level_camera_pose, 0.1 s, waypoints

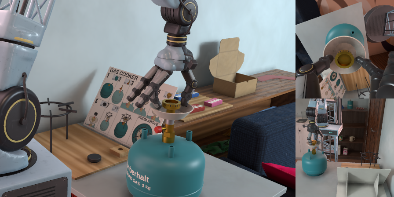R 100 391 1246, 0 100 0, -89 0 -45, 68, tips 0 -47 176, 30 125 157, 0 44 178, -30 125 157. Camera 1454, 2 30 95, 100 -7 0
R525598561500600500411500455068t500500500i500500500m500500500r500500500

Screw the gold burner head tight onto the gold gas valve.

R525598561500600500410500456062t500504500m500496500
